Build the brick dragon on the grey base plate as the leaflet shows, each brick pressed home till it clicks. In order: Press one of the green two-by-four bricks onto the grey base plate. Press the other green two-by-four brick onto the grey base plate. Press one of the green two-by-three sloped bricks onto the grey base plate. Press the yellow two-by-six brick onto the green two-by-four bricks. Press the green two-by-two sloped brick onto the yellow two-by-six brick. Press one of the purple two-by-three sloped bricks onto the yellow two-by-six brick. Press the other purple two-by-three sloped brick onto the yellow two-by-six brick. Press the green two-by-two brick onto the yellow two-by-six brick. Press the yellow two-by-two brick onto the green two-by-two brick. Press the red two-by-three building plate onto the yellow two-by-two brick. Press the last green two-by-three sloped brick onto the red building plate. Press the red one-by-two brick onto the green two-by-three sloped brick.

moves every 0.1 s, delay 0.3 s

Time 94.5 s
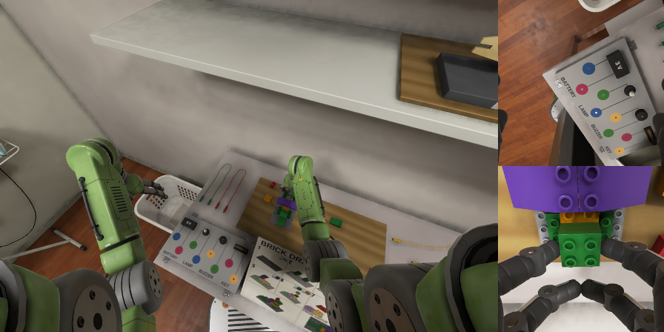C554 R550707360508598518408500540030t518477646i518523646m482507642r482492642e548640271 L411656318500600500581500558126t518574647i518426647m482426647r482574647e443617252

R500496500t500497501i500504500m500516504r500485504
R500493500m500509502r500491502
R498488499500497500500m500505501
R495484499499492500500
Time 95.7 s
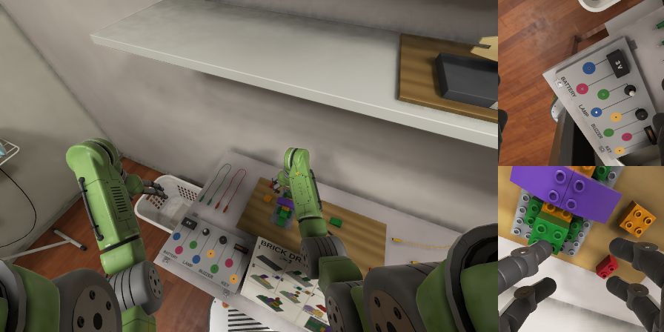C554 R539700359499599513401500488045t518469647i518531647m482530646r482469646e546638274 L411656318500600500581500558126t518574647i518426647m482426647r482574647e443617252

R474514498496464498500
R477519498497468498500
R482522498498475498500
R487521499499483498500
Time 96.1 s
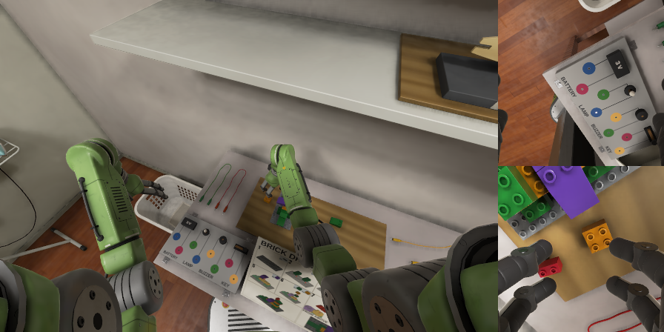C554 R527702359497600503423500436045t518469647i518531647m482530646r482469646e543634280 L411656318500600500581500558126t518574647i518426647m482426647r482574647e443617252

R494516499500491499500
R498509498
R500503499
hold
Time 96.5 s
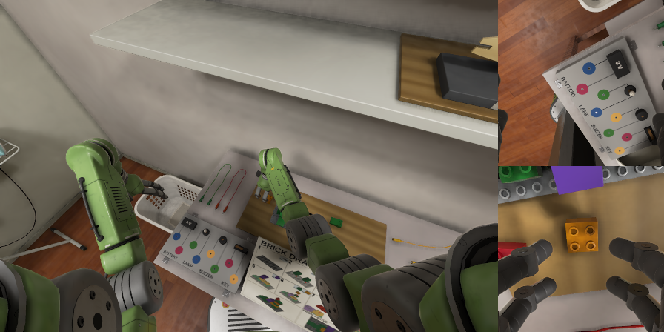C554 R520711358500600499448500414045t518469647i518531647m482530646r482469646e538633285 L411656318500600500581500558126t518574647i518426647m482426647r482574647e443617252

hold
R501500499500500500500
hold
R501503499
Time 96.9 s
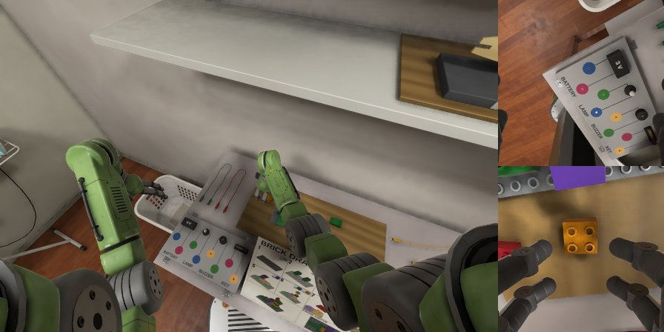C554 R519713358500600500449500414045t518469647i518531647m482530646r482469646e538633286 L411656318500600500581500558126t518574647i518426647m482426647r482574647e443617252

R501507498
R501511498
R501512499
R501509499
R501506499
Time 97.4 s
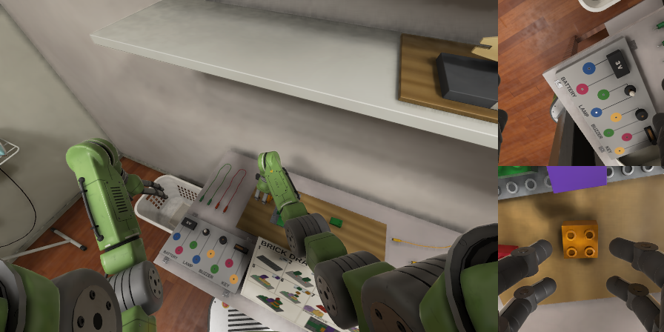C554 R519715358500600500449500414045t518469647i518531647m482530646r482469646e538633286 L411656318500600500581500558126t518574647i518426647m482426647r482574647e443617252

hold
hold
hold
Rt500506500i500494500m500495500r500505500
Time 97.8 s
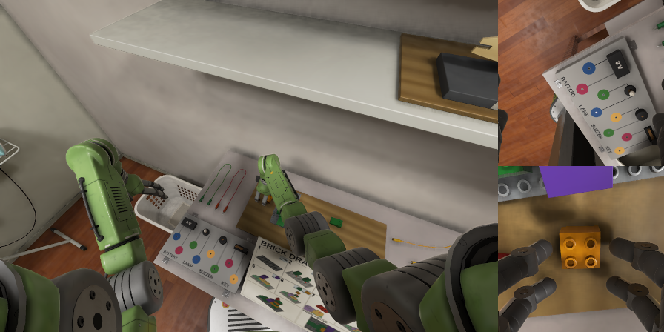C554 R520719358500600499449500414045t518469647i518531647m482530646r482469646e538633287 L411656318500600500581500558126t518574647i518426647m482426647r482574647e443617252

Rt500512500i500489500m500489500r500511500
Rt500513500i500488500m500488500r500511500
Rt500512500i500488500m500488500r500511500
Rt500506498i500492498m500494498r500506498
Rt500517492i500474489m500479490r500521491
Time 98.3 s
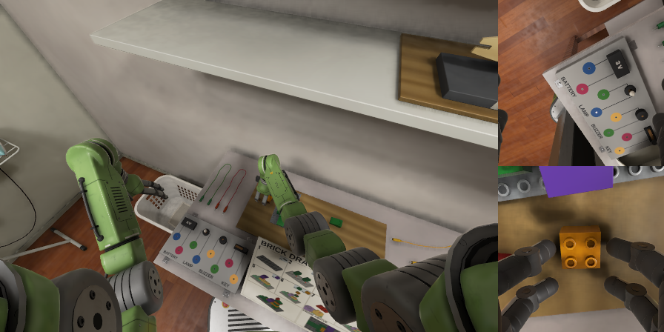C554 R520719358500600500449500414040t518472647i518529647m482528647r482471646e538633287 L411656318500600500581500558126t518574647i518426647m482426647r482574647e443617252

R500500499t500528484i500459476m500467479r500533480
Rt500532482i500456472m500466478r500534478
R500497499t500533482i500454472m500474483r500527483
R501494499m500475485
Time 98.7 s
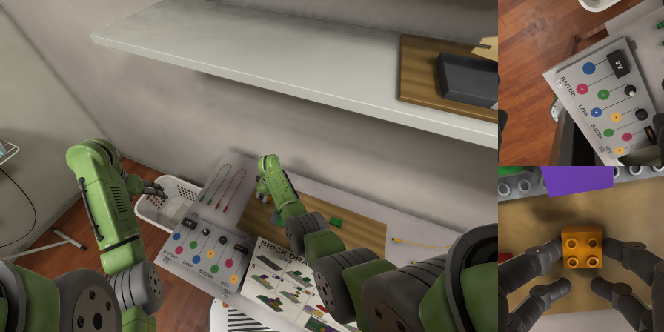C554 R520719358500600500449500414026t518480647i518523647m482513644r482486644e538633287 L411656318500600500581500558126t518574647i518426647m482426647r482574647e443617252

R502487499r500526485
R504479499500499500500r500526484
R511472499500498500500
R522466499500497500500
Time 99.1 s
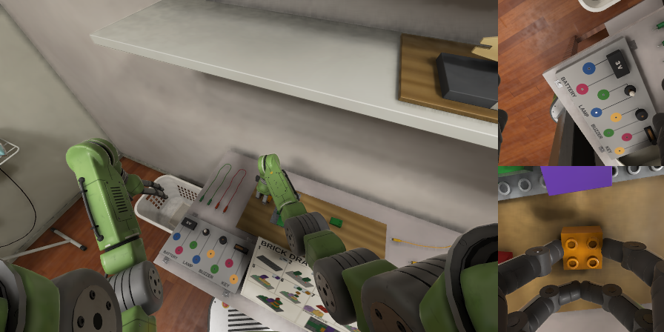C554 R519718358500600500449500414024t518481646i518522646m482504640r482495640e538633286 L411656318500600500581500558126t518574647i518426647m482426647r482574647e443617252

R534467498500496500500
R544473498500494500500
R546481498499494500500
R539489499499495500500
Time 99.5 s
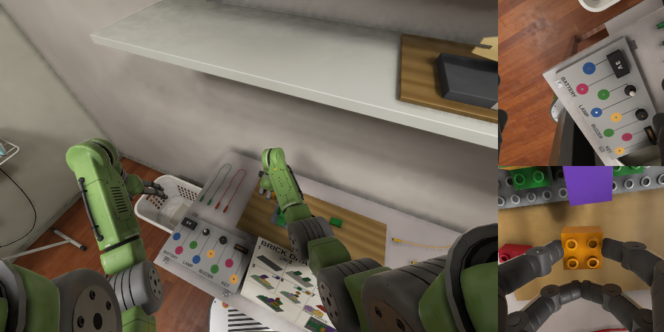C554 R524707358500600500451500413024t518481646i518522646m482504640r482495641e540633283 L411656318500600500581500558126t518574647i518426647m482426647r482574647e443617252

R526495499
R513499499500498499500
R505499499
hold
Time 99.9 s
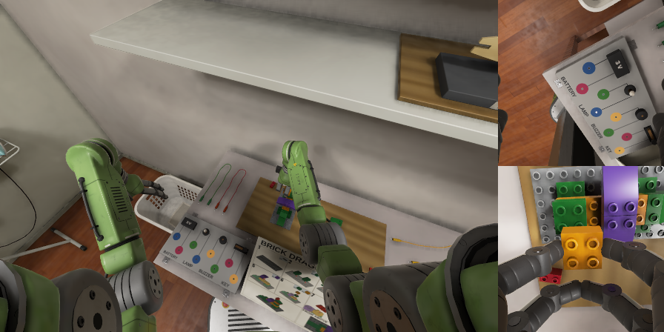C554 R541698358499600500458500409024t518481646i518522646m482504640r482495641e546633281 L411656318500600500581500558126t518574647i518426647m482426647r482574647e443617252

hold
R500500499
hold
R500503500
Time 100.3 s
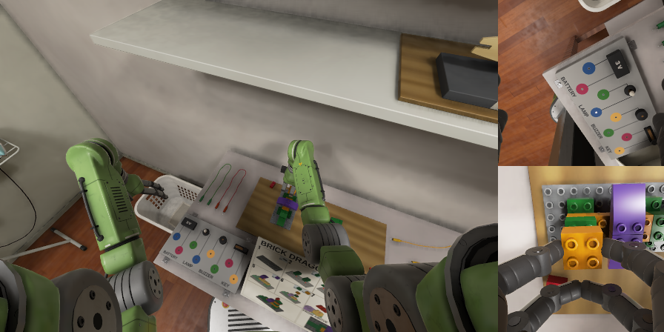C554 R545698358500600500460500408024t518481646i518522646m482504640r482495641e547632280 L411656318500600500581500558126t518574647i518426647m482426647r482574647e443617252

R500507500499501500500
R500509500
R500507500
R501505499500500500500
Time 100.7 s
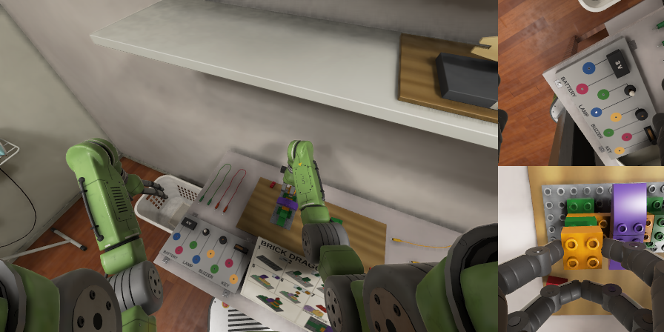C554 R545699358500600500460500408024t518481646i518522646m482504640r482495641e547633281 L411656318500600500581500558126t518574647i518426647m482426647r482574647e443617252

R501504499
R500504499
R500505498
R500507498
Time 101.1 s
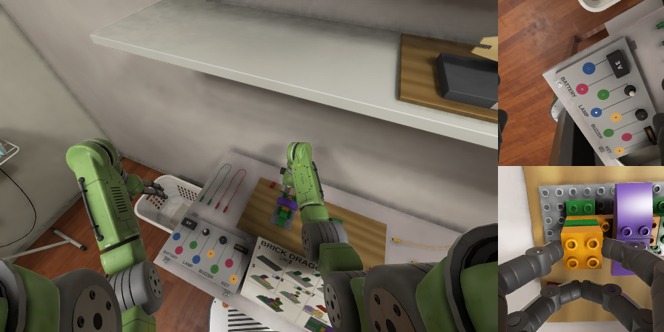C554 R545702358500600499459499409024t518481646i518522646m482504640r482495641e547633282 L411656318500600500581500558126t518574647i518426647m482426647r482574647e443617252

R500510498
R500511497
R500511497
R500512497
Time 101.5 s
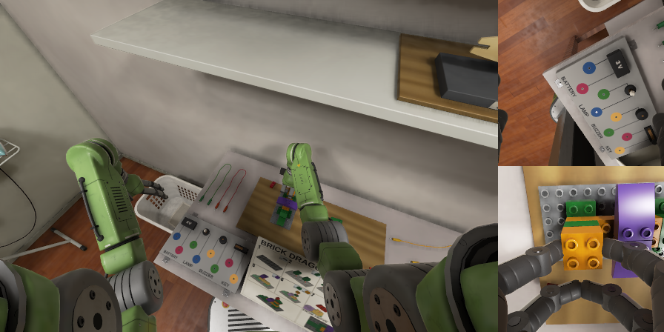C554 R545704359501600499459500409024t518481646i518522646m482504640r482495641e547633283 L411656319500600500581500558126t518574647i518426647m482426647r482574647e443617253

hold
R500512496
hold
hold
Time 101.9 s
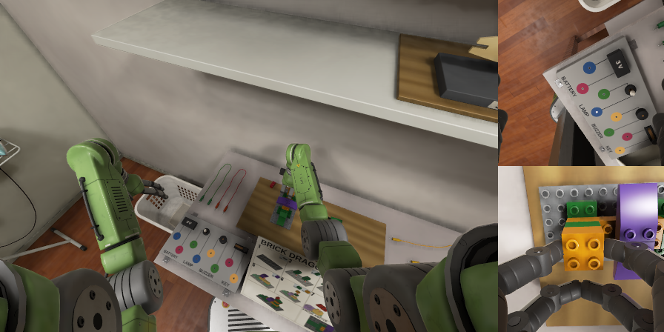C554 R545704360501600499459500409024t518482645i518522646m482504640r482495641e547633284 L411656319500600500581500558126t518574647i518426647m482426647r482574647e443617254

R500506497t500517494i500474491m500486493r500514493
R500501497t500499500i500499500m500499500r500501500
R500500498i500501500m500501500r500499500
Rt500499500i500501500m500501500r500499500
R500500498t500499499i500501500m500501499r500499499
Rt500498500i500501500m500502500r500498500
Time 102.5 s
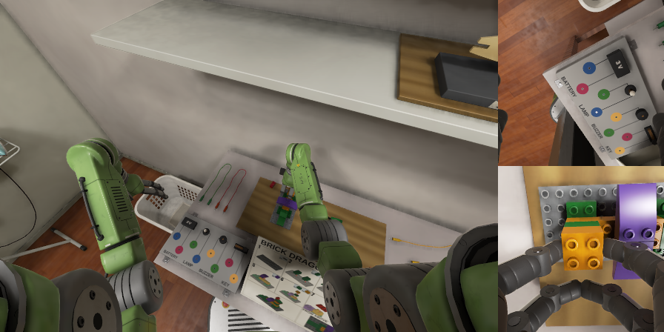C554 R545704359501600499459499409026t518481646i518523646m482505641r482494642e547633283 L411656319500600500581500558126t518574647i518426647m482426647r482574647e443617253

Rt500491500i500508500m500515503r500485502
R501498499t500488500i500509500m500519504r500482504
R501496500t500490501i500506500m500519504r500482504
R500493500t500497501i500501501m500512503r500489503
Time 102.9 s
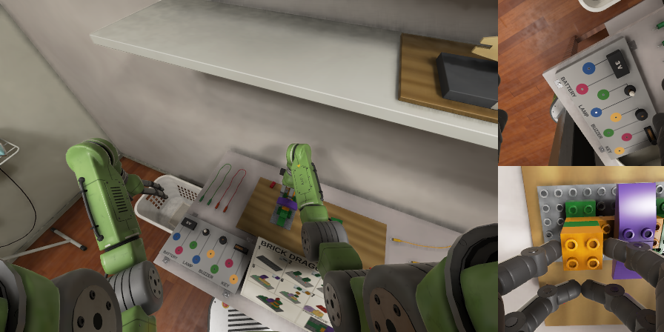C554 R545704358500600499459499409031t518478646i518525646m482507641r482492642e547633282 L411656318500600500581500558126t518574647i518426647m482426647r482574647e443617252

R500487499t500501500i500498500m500507501r500494501
R500481499t500502500m500504501r500497501
R500479498r500498500
R500479499
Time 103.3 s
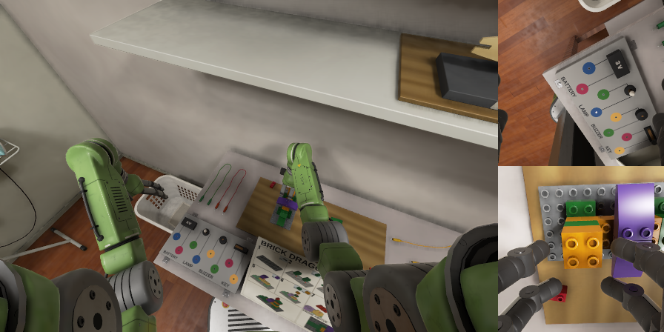C554 R545702358500600499459499409049t518467647i518532646m482527646r482473646e547633282 L411656318500600500581500558126t518574647i518426647m482426647r482574647e443617252

R500484499r500499500
R500490499
hold
hold
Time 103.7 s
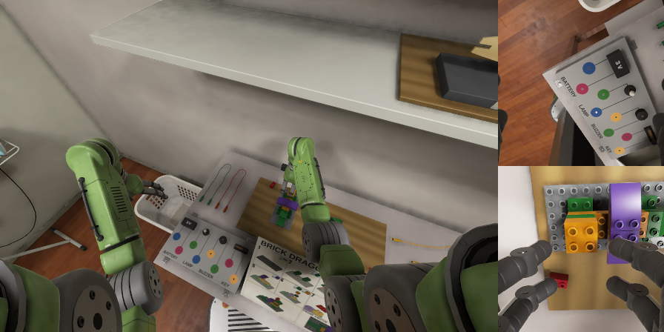C554 R545694358500600499459499409045t518469646i518531646m482530647r482470646e547631281 L411656318500600500581500558126t518574647i518426647m482426647r482574647e443617252

hold
B499498500
R501499499 B495494501
B490487501
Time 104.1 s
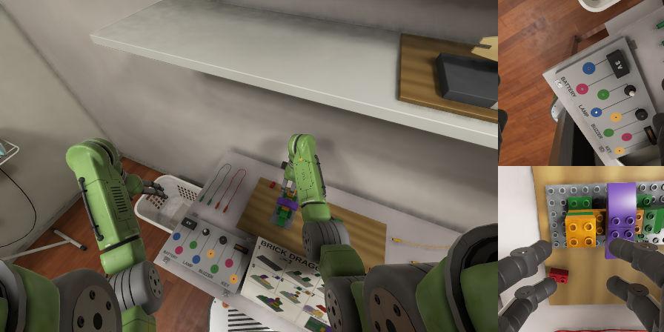C554 R545692358500600499459499409045t518469646i518531646m482530647r482470646e547631281 L411656318500600500581500558126t518574647i518426647m482426647r482574647e443617252

B485479502
B480471503
B475465504
B470460504
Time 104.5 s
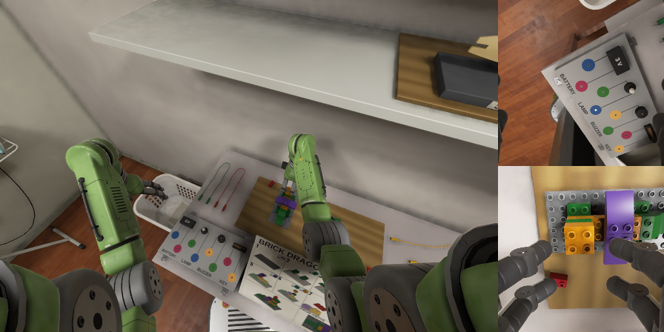C554 R546692357501600499459499409045t518469646i518531646m482530647r482470646e548631281 L412656318501600500581500558126t518574647i518426647m482426647r482574647e444617252

B467455505
B464450506
B462446506
B460444506
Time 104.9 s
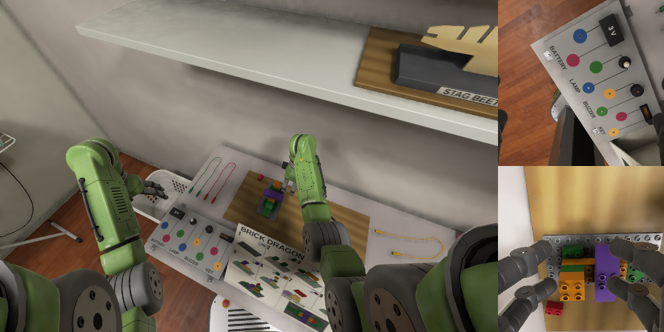C554 R545692358500600499459499409045t518469646i518531646m482530647r482470646e545631282 L411656318500600500581500558126t518574647i518426647m482426647r482574647e441617253

B459443506
B458442506
B458442506
B458442506
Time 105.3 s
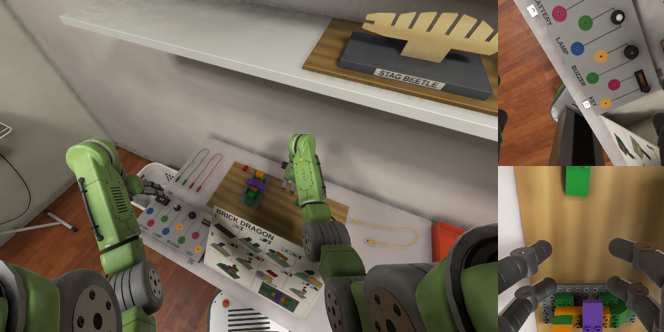C554 R545692358500600499459499409045t518469646i518531646m482530647r482470646e545631283 L411656318500600500581500558126t518574647i518426647m482426647r482574647e440617254

B460445506
B462448506
B465452506
B469457505
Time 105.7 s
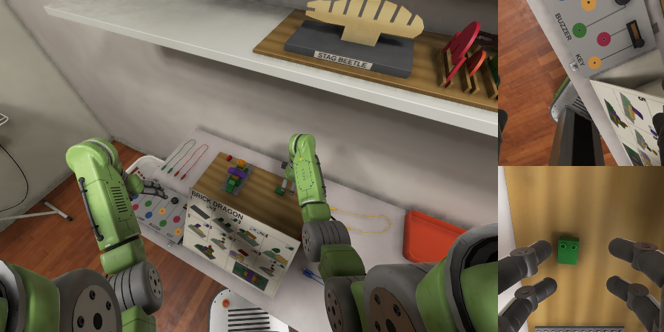C554 R545692358500600499459499409045t518469646i518531646m482530647r482470646e547631282 L411656318500600500581500558126t518574647i518426647m482426647r482574647e443617252

B473462504
B477468503
B481474503
B486481502
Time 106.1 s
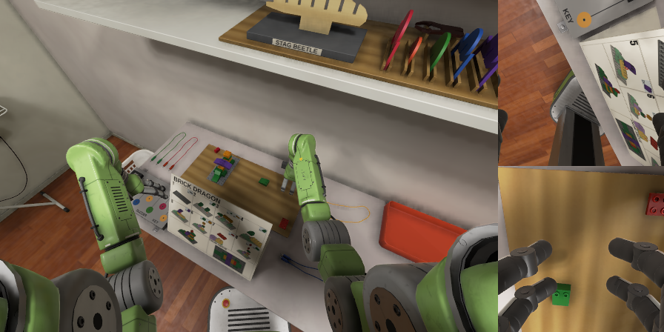C554 R544692359500600499459499409045t518469646i518531646m482530647r482470646e544631284 L410655319500600500581500558126t518574647i518426647m482426647r482574647e440617255

B492488501
hold
hold
B500500500
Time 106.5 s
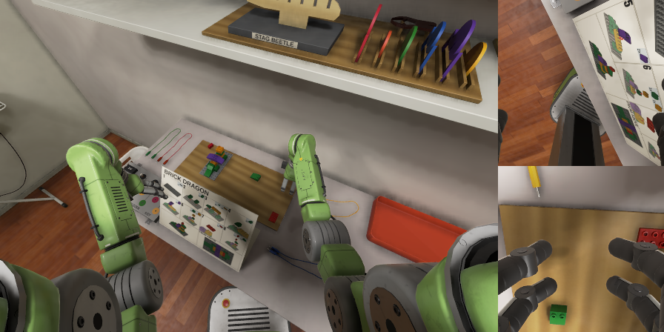C554 R544692359500600499459499409045t518469646i518531646m482530647r482470646e546631282 L410655319500600500581500558126t518574647i518426647m482426647r482574647e442617253

Rt500497501i500503501m500503501r500497501
Rt500486503i500514503m500514503r500485503
Rt500471503i500529503m500530503r500470503
Rt500464500i500536500m500537500r500462500
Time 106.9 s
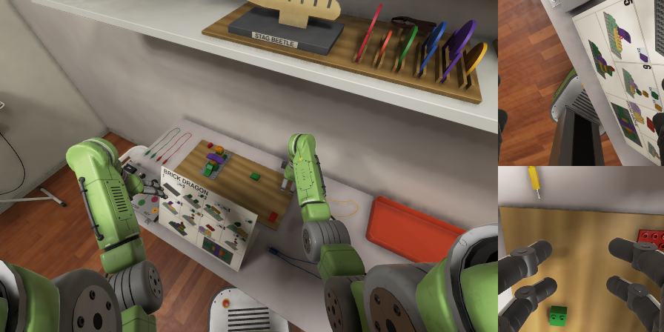C554 R545692358500600499459499409045t518469646i518531646m482530647r482470646e548631281 L411656318500600500581500558126t518574647i518426647m482426647r482574647e443617252

Rt500469497i500531497m500531497r500469497
Rt500484496
Rt500494498
hold
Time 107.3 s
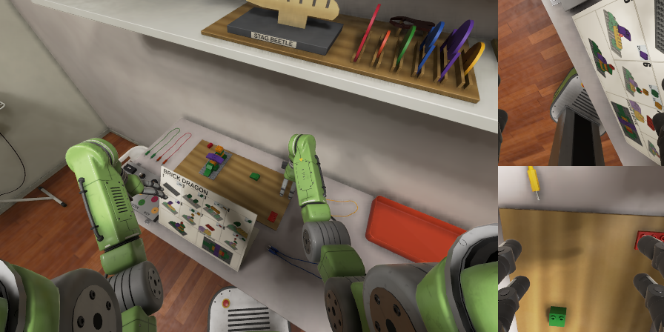C554 R545692358500600499459499409108t518437649i518561650m482562650r482438650e547631282 L411656318500600500581500558126t518574647i518426647m482426647r482574647e442617253

hold
Rt500501500i500499500
R500499497500498500500t500510500i500494500m500494500r500506500
R498499496500495500500t500513500i500488500m500489500r500512500
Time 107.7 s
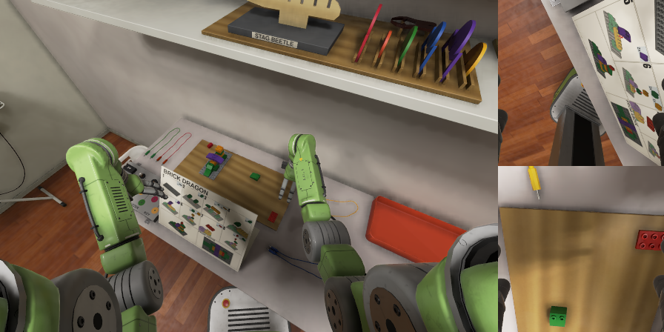C554 R545692358500600499459499409126t518426647i518573647m482573647r482426647e548631281 L411656318500600500581500558126t518574647i518426647m482426647r482574647e443617252

R496499494500490500500t500511500i500489500m500489500
R494500491500484500500t500508499i500489499m500490499r500510499
R491500486500478500500t500506500i500489500m500490500r500510500
R489499483501474501500t500505500i500489500m500489500r500511500
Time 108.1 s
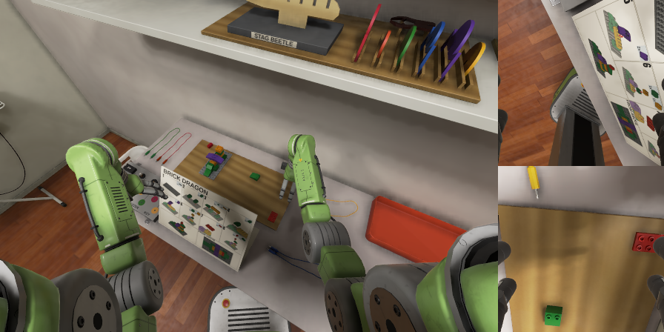C554 R544692357500600499464499407112t518437647i518565647m482565647r482435647e547631281 L411656318500600500581500558126t518574647i518426647m482426647r482574647e443617252

R488501481501470501500t500505500i500488500m500489500r500512500
R487503480500468501500t500506500i500488497m500489500r500511499
R486507480500467500500t500507500i500488493m500489495r500511494
R487512480500467500500t500508500i500487487m500489490r500512489
